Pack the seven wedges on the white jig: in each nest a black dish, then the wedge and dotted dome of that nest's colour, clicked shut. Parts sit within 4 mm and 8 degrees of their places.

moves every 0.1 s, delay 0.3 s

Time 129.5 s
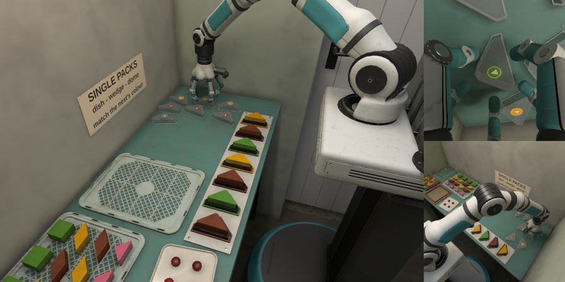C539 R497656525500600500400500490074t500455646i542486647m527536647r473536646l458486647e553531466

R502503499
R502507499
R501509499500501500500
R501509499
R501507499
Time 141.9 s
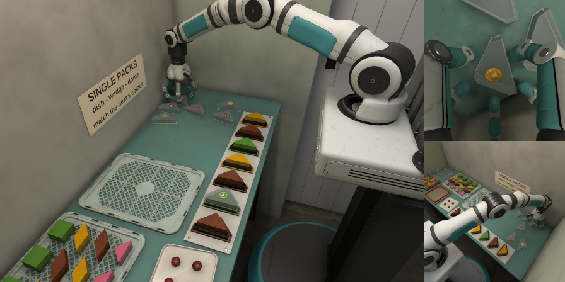C539 R470658527500600500406500533075t500455647i543486647m526537647r474537646l457486646e541554466

R501501500t500505500i495502500m497496500r503496500l504502500
Rt500508500i492503500m495493500r505493500l508503500
Rt500510500i490503500m494491500r506491500l510503500
Rt500511500i489503500m493491500r507491500l511503500
Rt500503500i498500500m499498500r501498500l502501500
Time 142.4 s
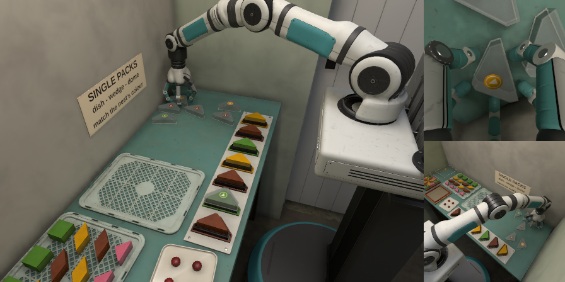C539 R470661527500600500406500534066t500460647i539488647m524533647r476533647l460487646e541555467

Rt500503498i494502497m496495497r504495497l505502498
Rt500507496i489503495m493491495r507491495l510503495
R501498499t500509495i486504494m491489494r509489494l513504494
R501492499t500509496i487504495m492490495r508490495l512504495
R501485499
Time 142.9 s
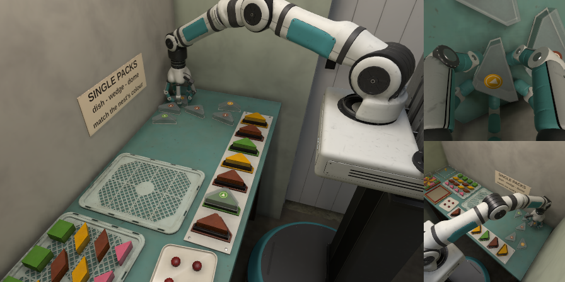C539 R470661527500600500406500534058t500463647i535489647m522530647r478530647l465489647e541555467

R501478499t500508498i488503496m493491496l510503497
R502474497
R506475491500499500500
R511482481500498500500
R518490469500497500500
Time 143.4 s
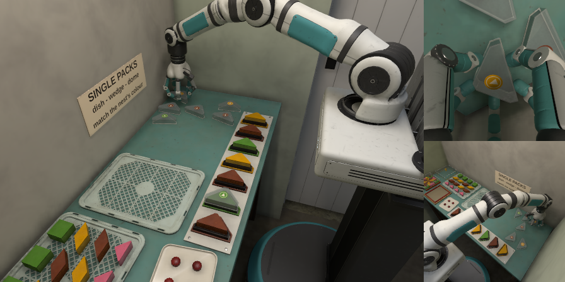C539 R470654527500600500406500534055t500464646i533489646m521528646r479529646l467489645e541552466

R524496459500496500500
R528498451500495500500
R531499445499495500500
R534499442499495499500
R535499441500495499500
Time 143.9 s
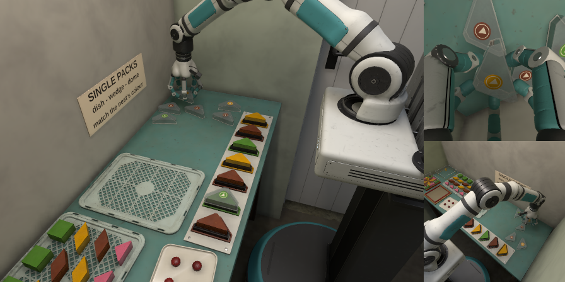C539 R479648512499600501404499529055t500464646i533489646m521528646r479529646l467489646e546533459

R534499441500495499500
R534500442499494500500
R534500442499494500500
R534499442499495499500
R534499442499495499500
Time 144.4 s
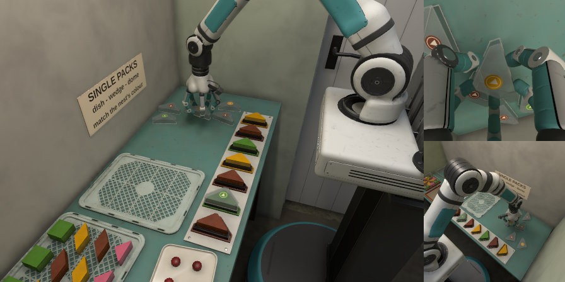C539 R496648480500600501402499519055t500464646i533489646m521528646r479529646l467489646e555512444

R534500442499495500500
R534501443499495500500
R533502444499495499500
R530504449499495499500t500509497m492492497
R525506457499495500500
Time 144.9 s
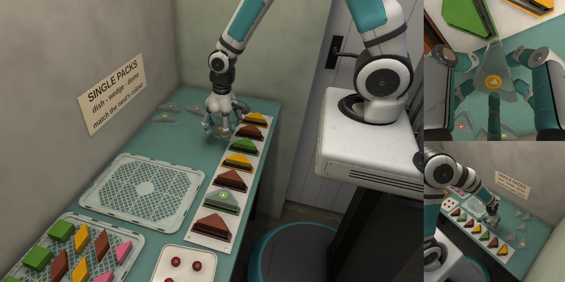C539 R516648446499600501400499508055t500464646i533489646m521528646r479529646l467489646e566499426

R518505472
R510504486499499500500
R504502495
R501501499i488502496m492491496r509491496
hold
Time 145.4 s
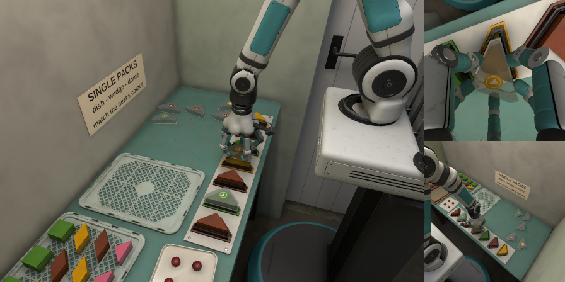C539 R527651426500600500400500502056t500464646i534490646m521529646r479529646l466489646e569496418

hold
R501502501500499500500
R500505500
R500507500
R501508500i487501496m491492496r509491496l512504496
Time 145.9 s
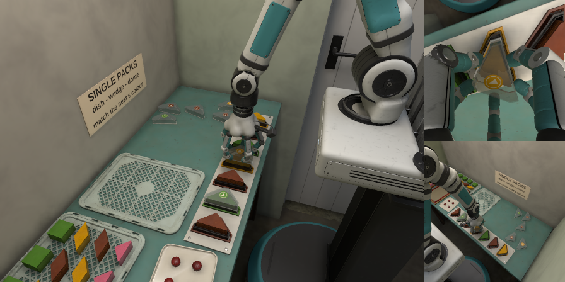C539 R527651425500600500400500502056t500464646i534490646m521529646r478529646l465489646e568496418

R501507500
R501506500
R501505501
R501505501
R501505501
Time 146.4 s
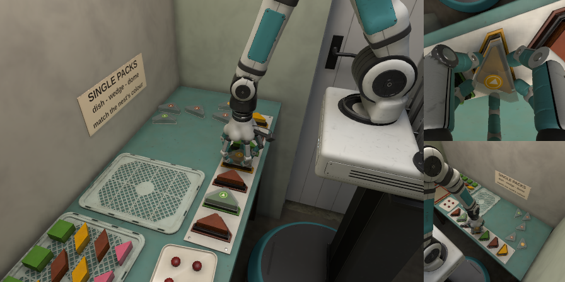C539 R526655425500600500400500501056t500464646i534490646m522529646r479529646l465489646e564498418

R501506501
R501507500
R502508500t500508497i487503495m492490496r508490496
hold
hold
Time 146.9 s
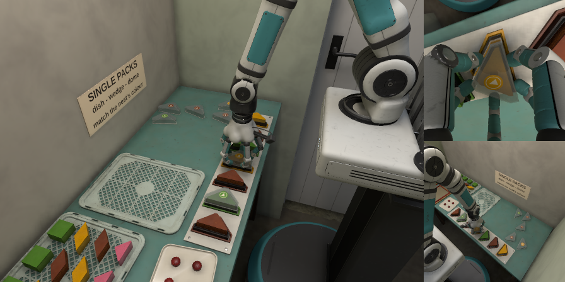C539 R527657425500600500400500501056t500464646i534490646m522529646r479529646l465489646e562499419

R501503501
R501500501t500506498i491502497m494493497r506493497l509503497
R502500500t500502499i497501499m498498499r502497499l503501499
R502500500t500499500i499500500m500501500r500501500l500501500
Ri501500500l499500500
Rr500501500
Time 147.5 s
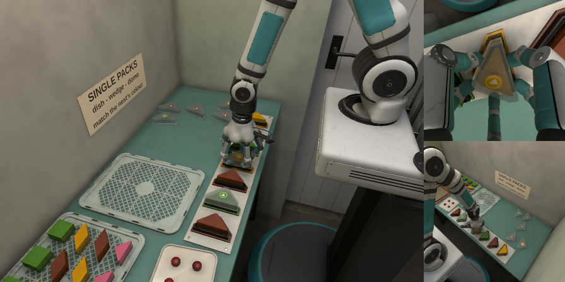C539 R526657425500600500400500501056t500464646i535490646m522529646r479529646l465489646e563499419

R501500501t500499500i501499500m500501500l499500500
Rt500497500i502499500m502502500r499502500l498499500
Rt500495500i504498500m503504500r497504500l496498500
Rt500497500r498503500l497499500
Rt500498500
Rt500499500i502499500m500502500r499501500l498500500
R501498500t500498500r499501500
R501497500t500498501i501499501r499502501
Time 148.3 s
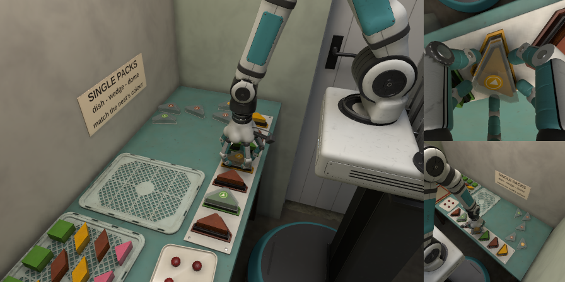C539 R527657425500600500400500501067t500459646i539488646m525533646r475533646l461487646e563499419

R502494500
R502491501
R501486501
R500483503t500499500i501499500m501502501r500501500l498499501
R497484509500501500500
R493488518500502500500
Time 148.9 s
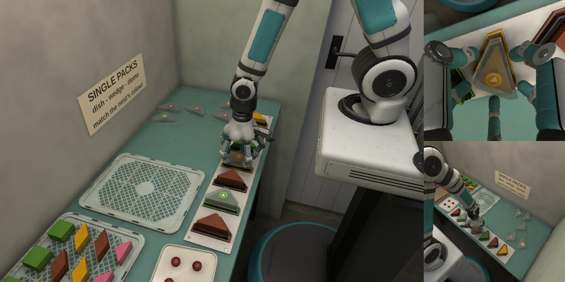C539 R527654425500600500400500501072t500456647i541487647m525535646r474536647l459487646e567497418

R486494531500504500500
R481498542500505500500
R477500550500505500500
R476499553500505500500
R476499554501505500500
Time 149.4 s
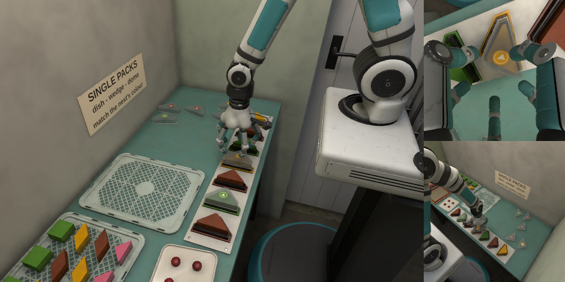C539 R522648435500600500400500505074t500455647i542486647m526536647r474536647l457486647e568497423

R476499553501505500500
R476499553501505500500
R476499553501505501500
R476500553501505501500
R476500553500505500500
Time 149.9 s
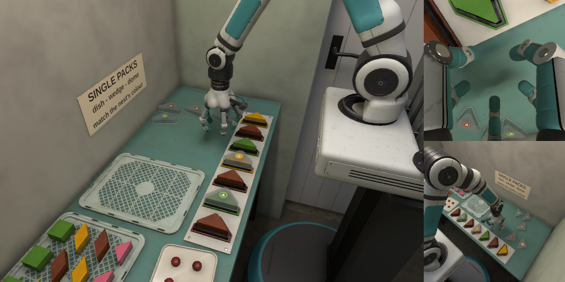C539 R510648461500600499401501513074t500455647i542486647m526536647r474536647l457486647e562503434

R476503553500505500500
R477507551501505501500
R480512544501505501500
R484514536501504500500
R490512522
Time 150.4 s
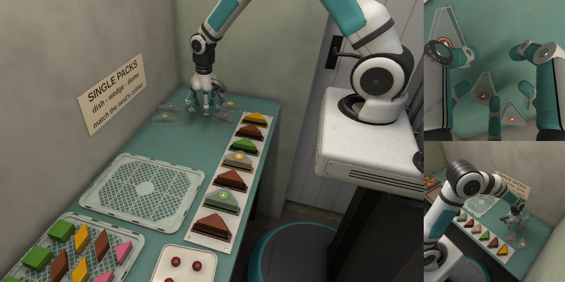C539 R495649493500600499403501524074t500455647i542486647m526536647r474536647l457486647e553517451

R495508511501501501500
R499504503
hold
hold
hold
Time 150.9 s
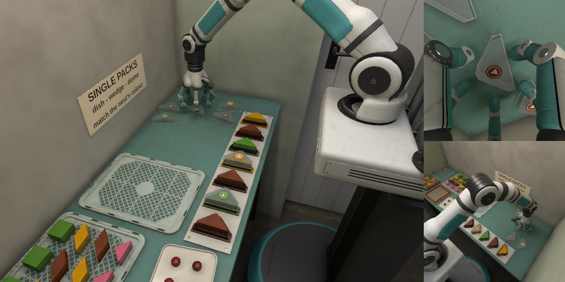C539 R489655507500600500404500529074t500455647i542486647m526536647r474536647l457486647e549527457

hold
hold
R500499499
hold
R501499499
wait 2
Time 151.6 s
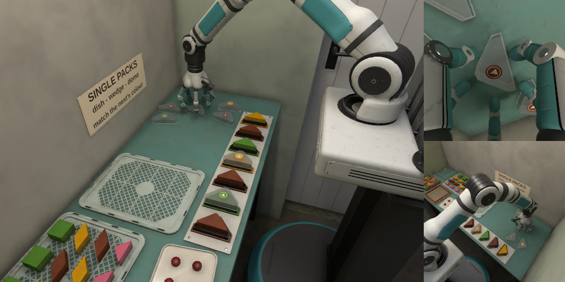C539 R488656506500600500404500529074t500455647i542486647m526536647r474536647l457486647e549527457

hold
R501502499
R501506498500501500500
R501509499
R500509500
R501508500
R501505499t500502500i498501500m498498500r501498500l502501500
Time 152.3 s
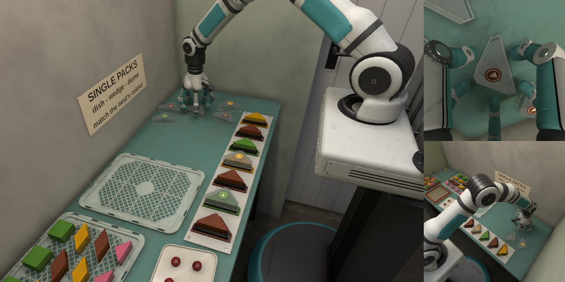C539 R488658506500600500404500529074t500455647i542486647m526536647r474536647l457486647e548528458

R501502499t500506500i494502500m496495500r503495500l506502500
Rt500509500i491503500m495492500r505492500l509503500
Rt500511500i490504500m494491500r506491500l511503500
Rt500511500i489504500m493490500r507490500l511503500
Rt500502499i497501499m498497499r502497499l504501499
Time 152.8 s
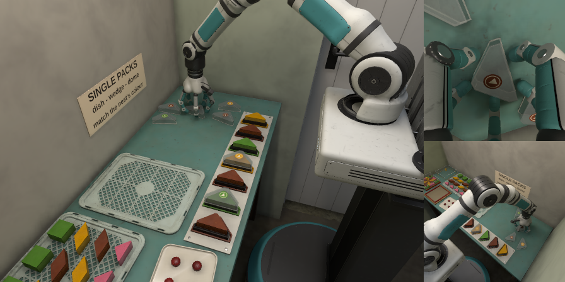C539 R488661506500600500404500529067t500459647i539487647m524534647r476534647l460487647e547530458

Rt500505497i492502496m494493496r505493496l508503496
Rt500509495i487504493m491489493r509489493l513504493
R501498500t500510496i486504494m491488494r509488494l514505494
R501491500
R501484500l512504496
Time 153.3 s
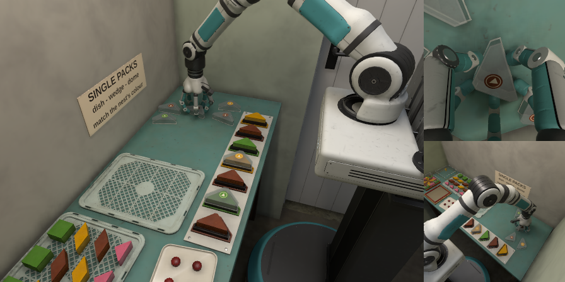C539 R488661506500600500404500529056t500464646i534489646m521529647r478529647l466489647e547530458

R501475499
R501471497
R502473489500499500500
R504480478
R505489463500498500500
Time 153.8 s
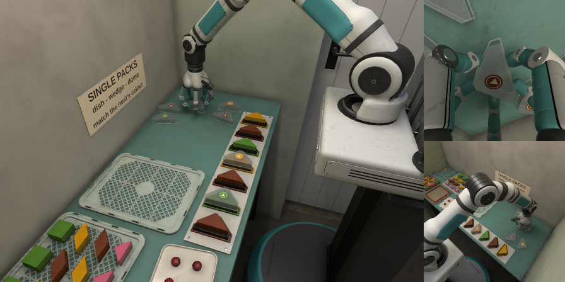C539 R488651505500600500404500529055t500465646i533489646m521528646r479529646l467489646e550524456

R507496449500497500500
R508499439499496500500
R509499435499496500500
R509499435500496500500i487502496m491490495r509490495
R509499435500496500500
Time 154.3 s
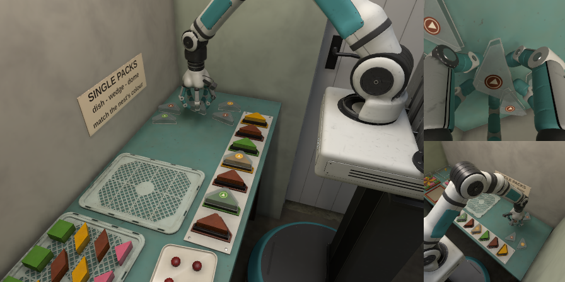C539 R491646487500600501403500526055t500465646i533489646m521528646r479529646l467489646e553515447

R510499435499496500500
R510499435499497499500
R509499435499497500500
R509499435499496500500
R509499436499496500500
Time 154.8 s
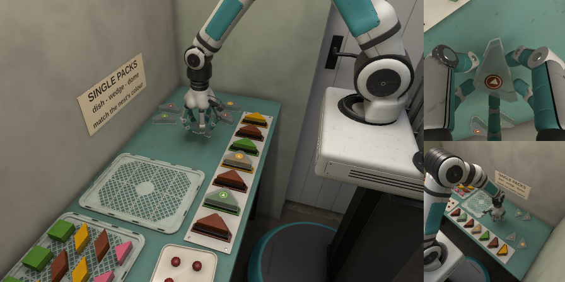C539 R495646451500600501402500518055t500465646i533489646m521528646r479529646l467489646e556506430

R509499436499496500500
R509499436499496500500
R509499436499496500500
R509499435499497500500
R509500435499497500500
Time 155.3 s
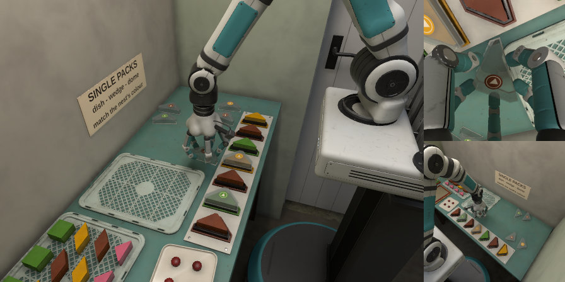C539 R500646416500600501401500512055t500465646i533489646m521528646r479529646l467489646e559501414

R508501436499496500500
R508502438499496500500
R507504445499497500500
R506506456499497500500
R503505473
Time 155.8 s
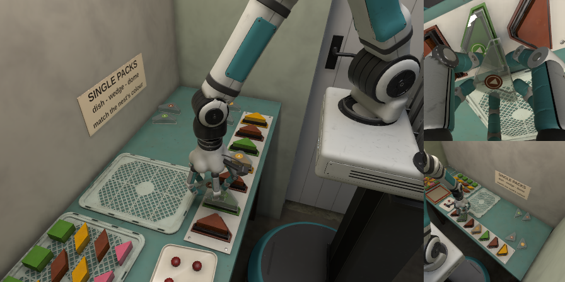C539 R504647377500600501400500504055t500465646i533489646m521528646r479529646l467489646e561501396

R502503487499499500500
R501501496
hold
hold
hold
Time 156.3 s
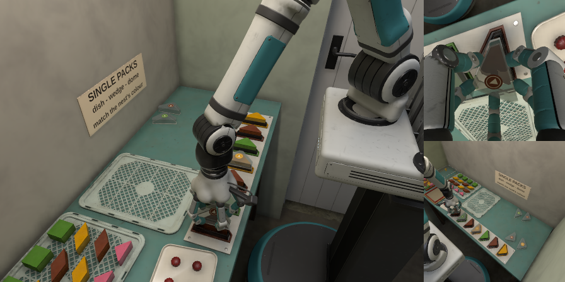C539 R506649364500600500400500501055t500465646i533489646m521528646r479529646l467489646e560504389

R501499500
R501500500
R500503500
R500506500
R501509500
R501511500
R501510500
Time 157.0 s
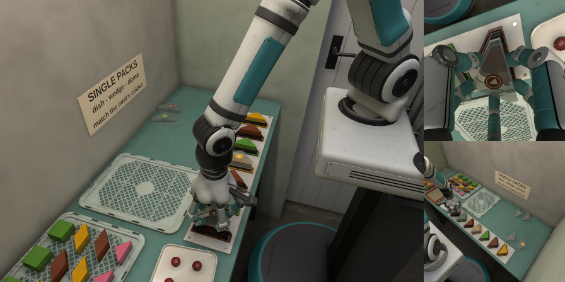C539 R506650364500600500400500501055t500465646i533489646m521528646r479529646l467489646e559504388

R501508500
R501505500m490490495r510491495
R501504501
R501505501i486501494
R501506501
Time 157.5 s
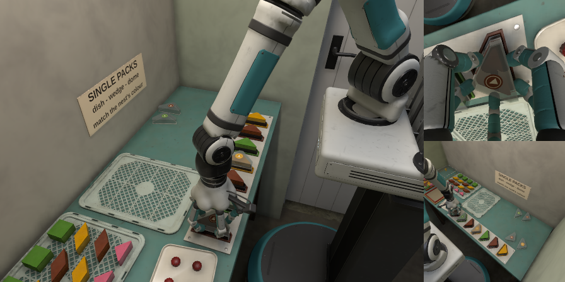C539 R506656363500600500400500501056t500464646i534489647m522528646r479529646l466489647e556507387

R501507501
R501508501i486501495m489491495r510491496
Ri487504496m491489495r508489496l514505495
hold
hold
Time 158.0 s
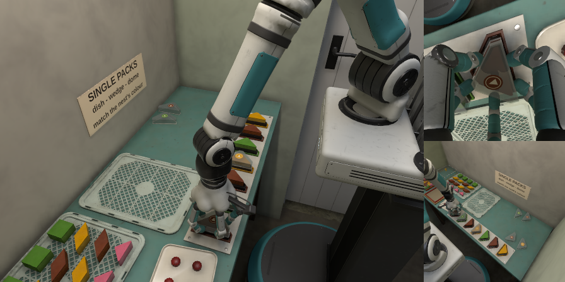C539 R506657363500600500400500501056t500464646i534489645m522528646r479529646l465488646e555508386

R501503500
R501500500500501500500t500507498i490503497m493492497r506492497l510504497
R501499500t500502499i496501499m498497499r502497499l504501499
Rt500499500i501500500m500500499r500500499l500499500
Rm500501500r500501500
Ri501500500m500501500l500500499
Rt500499500m500501500r500501500l499500500
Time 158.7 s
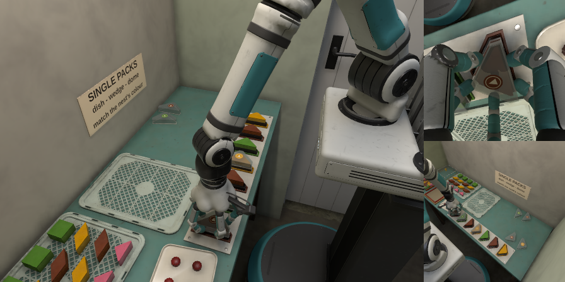C539 R506657363500600500400500502057t500463646i535489646m522528646r478529646l464488646e555508386

Rt500497500i503499500m501502500r499502500l498499500
Rt500494500i505498500m503505500r497505500l495498500
Rt500494500r497505500
R501499501t500497500l497499500
Rm500502500
R501498501
R501497501
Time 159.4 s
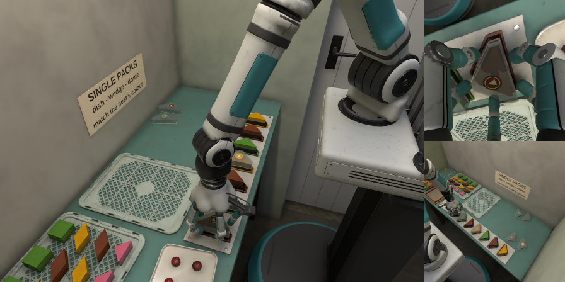C539 R506657363500600500400500502071t500456646i541487646m526534646r474535646l459486646e555508386

R501494501
R501491501i501499500
R501486501
R501482502t500498500i503499500m502502500r499502500l497500500
R499484510t500494500i506498500m504505500r497505500l494499500
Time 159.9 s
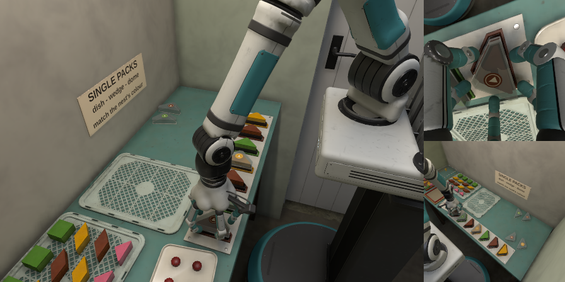C539 R506655363500600500400500502071t500456646i541487646m525535646r474535646l459486646e556507387

R495488521m504505500l494498500
R491493536
R487497548500501500500
R485499557
R484500560500501500500
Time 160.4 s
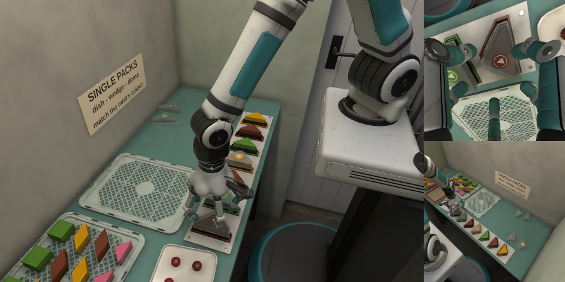C539 R504648370500600500400500502082t500451646i546485646m529539646r472539646l454485646e560503391

R483500561
R483499562501502501500
R483499562
R483499562501501500500
R484499561501501500500
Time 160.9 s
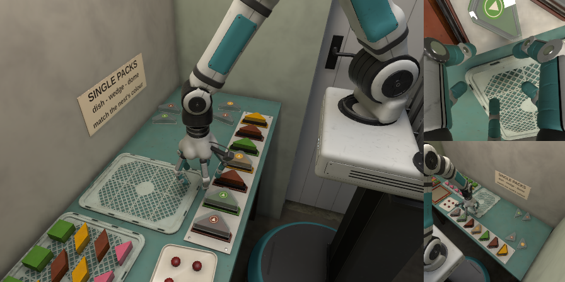C539 R495648401500600499400500504083t500450646i547485646m529540646r471540646l453484646e556503405

R484499561
R484499561501501500500
R483499562
R483499562500501501500
R483500561500502501500
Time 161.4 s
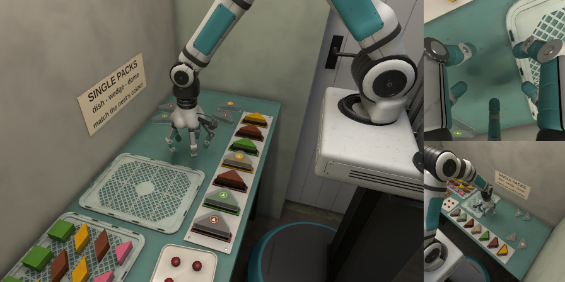C539 R485648437500600500400500506083t500450646i547485646m529540646r471540646l453484646e550508423

R484499561
R484499561501501500500
R483499561501501500500
R483500561501501500500
R484503561501502501500
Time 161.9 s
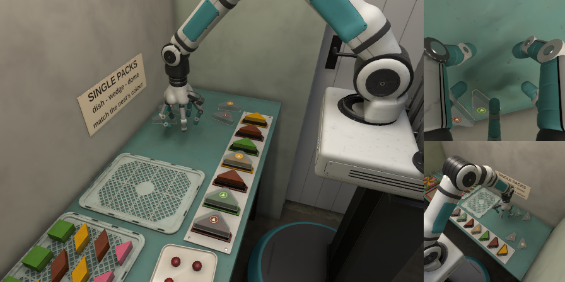C539 R476648467500600499400500508083t500450646i547485646m529540646r471540646l453484646e546516436

R484507559
R486512551
R489514541501501500500
R494512526
R497509512
